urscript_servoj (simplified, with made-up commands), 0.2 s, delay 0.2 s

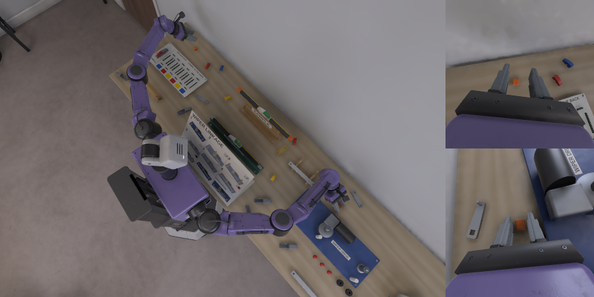R joints 90 42 72 52 23 102 73, 637 -553 802, 3 -73 -68, -100 -5 0, 32. L joints 107 74 64 42 120 69 -80, 586 682 895, 70 -20 -69, -27 -96 0, 42. Torso joints 614. Base. Camera 107 -314 2102, 17 26 -95, 81 -58 -1
right: servoj([1.5714, 0.7371, 1.2543, 0.9071, 0.3999, 1.7756, 1.2695])
right: rq_move(168)
left: servoj([1.8706, 1.2922, 1.1218, 0.7414, 2.1005, 1.2102, -1.3904])
left: rq_move(142)
set_torso([0.614])
set_base([0.000, 0.000, 0.0000])

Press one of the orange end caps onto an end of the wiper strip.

right: servoj([1.5722, 0.7413, 1.2533, 0.9139, 0.3990, 1.7766, 1.2716])
right: rq_move(255)
set_base([0.000, 0.000, -0.0001])
